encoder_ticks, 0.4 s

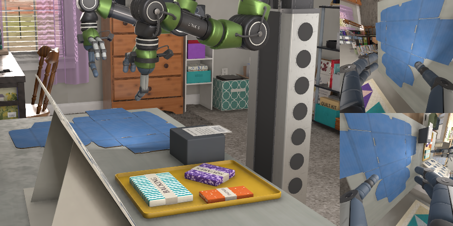R joints 9 10 98 5 -109 -97, 519 -181 188, 0 71 -70, 0 70 71, 79, tips 0 -49 146, 12 47 147, -12 47 147. L joints 9 11 98 6 -109 -97, 520 179 188, 0 -71 -70, 0 70 -71, 80, tips 0 49 145, 12 -48 147, -12 -48 147. Torso joints 722. Base. Camera 1028 1551 454, -40 -88 -24, -91 41 1
2150,2166,3167,2110,803,944,79,0,-49,146,12,47,147,-12,47,147,2147,2168,3165,2111,804,946,80,0,49,145,12,-48,147,-12,-48,147,722,0,0,2048

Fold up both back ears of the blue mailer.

2149,2167,3171,2110,799,945,79,0,-49,146,12,48,147,-12,48,147,2147,2169,3168,2111,801,947,80,0,49,145,12,-47,147,-12,-47,147,678,0,0,2048
